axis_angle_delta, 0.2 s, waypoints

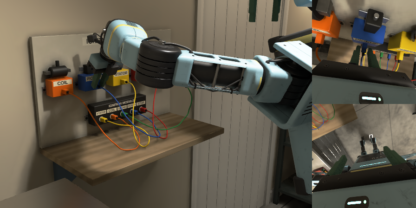R 297 20 1354, 0 0 -100, 0 -100 0, 110. L 589 504 1137, 56 7 -83, 15 -99 1, 22. Camera -470 1021 1383, 78 -56 -26, -58 -81 0

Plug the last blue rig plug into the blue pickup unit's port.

right position: 0.1 0.0 0.0
left position: -0.3 0.0 0.5; rotation: 0.39 -0.15 0.91 0.6
